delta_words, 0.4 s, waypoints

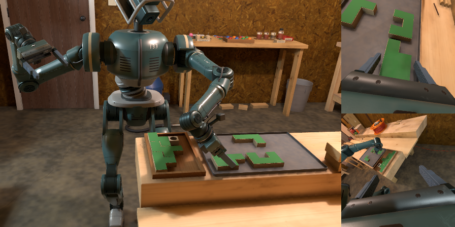R -421 304 1079, 73 51 -45, -61 21 -76, 110. L 234 565 952, 70 71 11, 16 0 -99, 90. Base. Camera 602, 2 39 92, 100 -5 0

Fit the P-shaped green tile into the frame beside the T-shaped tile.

L down 5 tipaway 0
